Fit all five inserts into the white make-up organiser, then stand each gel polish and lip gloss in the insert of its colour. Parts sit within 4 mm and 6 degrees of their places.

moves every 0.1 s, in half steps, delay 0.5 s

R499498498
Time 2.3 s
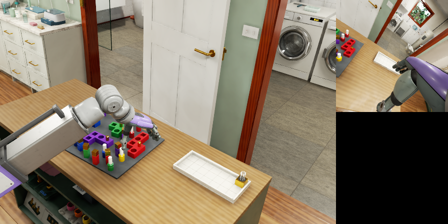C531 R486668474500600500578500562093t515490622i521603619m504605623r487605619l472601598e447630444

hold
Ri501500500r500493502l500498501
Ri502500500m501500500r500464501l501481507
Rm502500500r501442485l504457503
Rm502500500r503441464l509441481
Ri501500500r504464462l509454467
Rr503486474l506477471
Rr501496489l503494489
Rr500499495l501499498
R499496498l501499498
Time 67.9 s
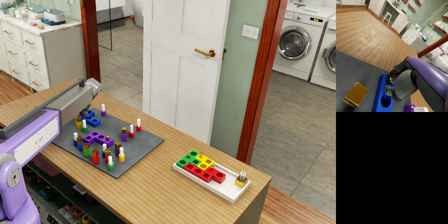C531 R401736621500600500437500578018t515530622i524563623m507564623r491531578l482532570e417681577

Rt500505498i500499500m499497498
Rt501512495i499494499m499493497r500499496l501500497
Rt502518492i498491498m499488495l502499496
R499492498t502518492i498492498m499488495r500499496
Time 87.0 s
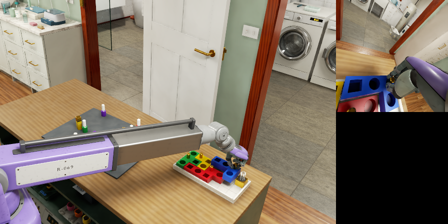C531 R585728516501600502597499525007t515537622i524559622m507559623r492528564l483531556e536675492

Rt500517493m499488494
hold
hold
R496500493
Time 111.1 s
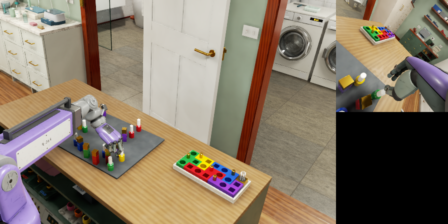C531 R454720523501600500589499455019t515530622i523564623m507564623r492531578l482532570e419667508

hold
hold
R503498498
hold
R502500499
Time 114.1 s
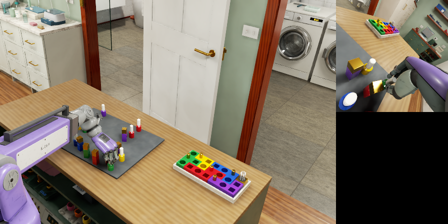C531 R452732524500600500590500456011t515534622i523560622m507561623r492531578l482532570e418677509

Ri500497500
Ri500495499
hold
Rt500505498i499500500m500498499
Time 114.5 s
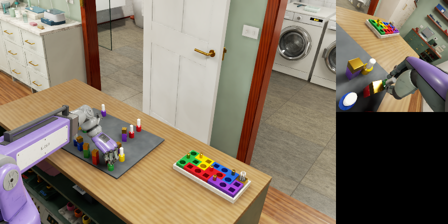C531 R452732524500600500590500456013t515533622i524560622m507562623r492531578l482532570e418677509

Rt501510497i499499500m499496499r500499497l501500498
Rr500499496l502499496
Ri500496499r500499496
R503492498t501508497i499495499m500496498r500499496l501499496
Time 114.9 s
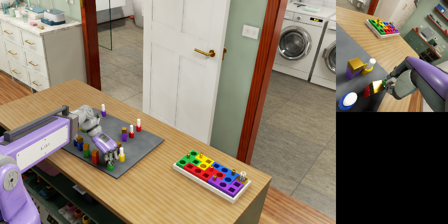C531 R452732524500600500590500456012t515533623i524557622m507562623r492531578l482532570e418677509

R512480499500498500500t501510497m500495498r500499496l501499496
R530470502500494500500r500499496l501500496
R557464506501488502500r500499496l501500496
R580464509501482502500r500499496l501500497
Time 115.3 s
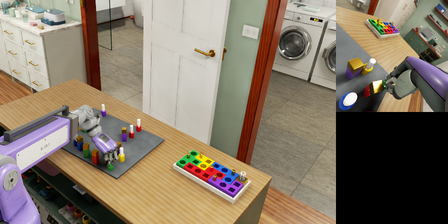C531 R452732524500600500590500456009t515535622i523558622m506561623r492531576l483531567e418677509

R598470510500478500500t501510496i499495499m500495498r500499496l501500497
R605476510501476497500t502512495i499494498m500494497r500499496
R608480510501476497500t502513495m500493497r500500496l500500498
R609482512502476499500t502514495i499493498l500501499
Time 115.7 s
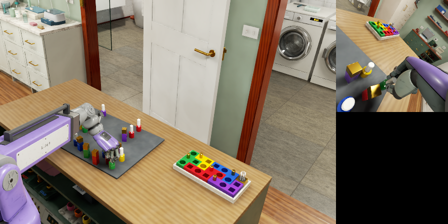C531 R456728524500600500591500459008t515536622i523557622m506560623r492529571l483530562e423672508

R610484511502476499500r500500497l500501499
R610486511502476499500t501513495
R609486509501476497500r499501497
R610486511501476497500
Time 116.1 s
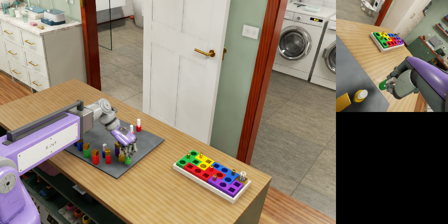C531 R476723527499600500596501474008t515536622i523557622m506560622r492528567l484530558e440668508

R610486511502474499500
R603488511502476499500
R595488509502478499500
R575490508502484499500
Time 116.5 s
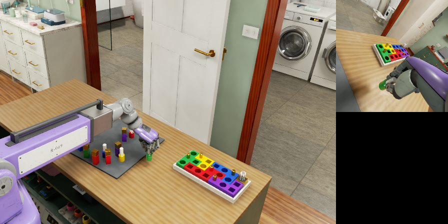C531 R499720529499600500600501491007t515536622i524557622m506560622r492528565l483531557e460666507

R551492504502490499500
R526494502501494497500t501511496i499495498m500494497r500500499
R509496499t500509497i499496499m500495498
R501498497502500499500
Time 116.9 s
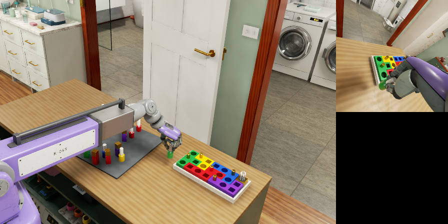C531 R521717532499600500600501508007t515536622i524557622m506560622r492529564l483531556e480664507

hold
hold
hold
hold
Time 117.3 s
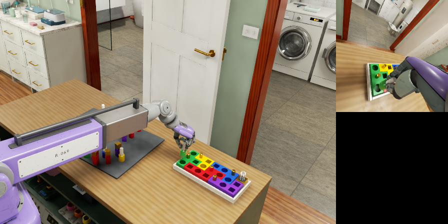C531 R531716533500600500599500515008t515536622i524557622m506560622r492529564l483531556e486664507

hold
R498496497
hold
hold
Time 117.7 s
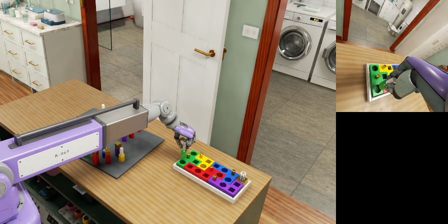C531 R531716533500600501599500515008t515536622i523557622m506560623r492529564l483531556e486664507

hold
R500512500497500499500
R502528499494500499500
R501540497
R499546498
R499542498
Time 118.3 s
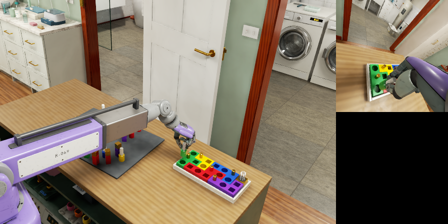C531 R531716533500600501599500515008t515536622i523557622m506560623r492529564l483531556e486664507

R499536498
R499530498
R499522498
R499512496
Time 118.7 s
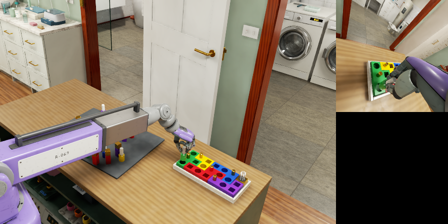C531 R531724533500600498599500515008t514536622i523557622m506560623r492529564l483531556e486671508

hold
hold
hold
Rt501505499i500498500m500497499
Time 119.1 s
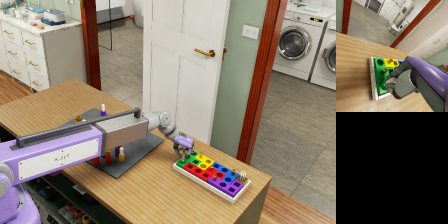C531 R531731533500600498599500515008t514536622i523557622m506560623r492529564l483531556e486677508

Rt500500501i500501500m500501500r500500499l499500500
Rt500499500r500500499l500500499
R499500498m500501500r500500501l501500500
Rt500499499i500501500m500501500r500500501l501500500
Rm500502500
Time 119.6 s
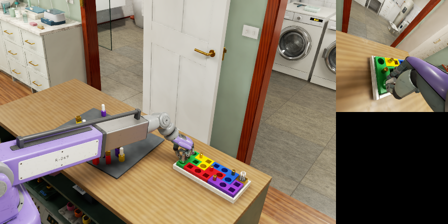C531 R531731533500600498599500515008t515535622i524557622m506560623r492529564l483531556e486677508

Rt500495500i500506501m500505500l500500501
Rt500494500i500509501m500506500r500500503l500500506
Rt500496500m500503500r499501510l500500510
Ri500503500l500499508
Rt501500500l500501505
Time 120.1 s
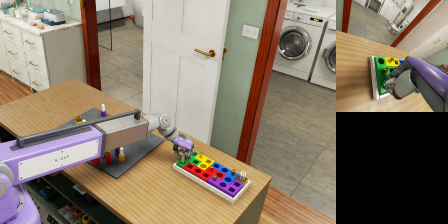C531 R531732533500600498599500515012t514533622i524558622m506562623r492529565l483531556e486677508

Rr500501503l500502504
R501490497r500501503l500502505
R501476497
R499460498r500501501
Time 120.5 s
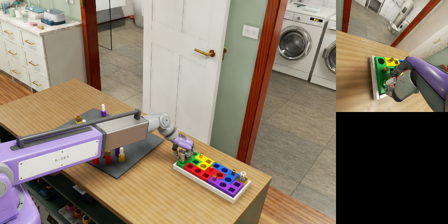C531 R531732533500600498599500515024t514528622i524567623m507567623r492529572l482531563e486677508

R496450501
R481452508500496500500l500500501
R457468519500492500500
R432484531500488500500
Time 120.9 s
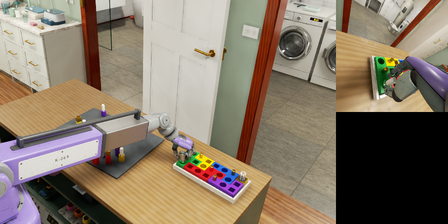C531 R531731533500600498599500515024t515528622i524567623m507567623r491531577l482532569e486675508

R413492539500486500500
R405496544501484502500
R401498547501484502500
R401498547501484502500
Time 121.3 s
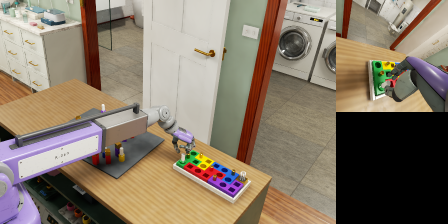C531 R528722534500600498599500517024t515528622i524567623m507567623r491531578l482532570e482668509

R400498545501484502500
R400498545501484502500
R401498547501484502500
R401498547501482502500
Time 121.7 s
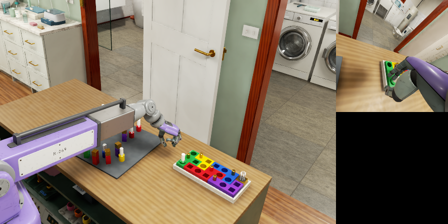C531 R510720543500600498596500527024t515528622i524567623m507567623r491532578l482532570e467667514

R403498545501482502500
R403498545501484502500
R401498547501484502500
R401498547501484502500
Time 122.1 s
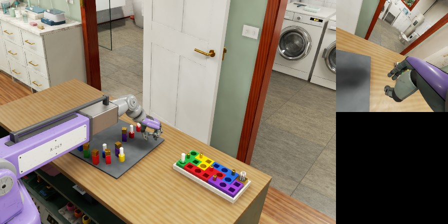C531 R489720553501600498593500538024t515528622i524567623m507567623r491532578l482532570e450667519

R401498547501484502500
R403496545501484502500
R402496544501484502500
R402498544501484502500
